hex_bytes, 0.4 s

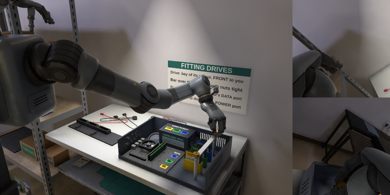R 291 507 940, 0 100 0, 41 0 -91, 13, tips 21 32 123, 25 58 123, 6 65 126, -14 42 56. L -499 46 1184, 8 97 25, -48 25 -84, 96, tips 17 13 122, 29 -106 123, 6 -107 125, -18 -107 121. Base. Camera 636, -1 34 94, 100 3 0

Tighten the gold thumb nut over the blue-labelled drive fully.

800800800800800800AF17EB76E8038118C08158008827F77FE7F38418097FE806800800800000800800800800800800800800800800800800800800800
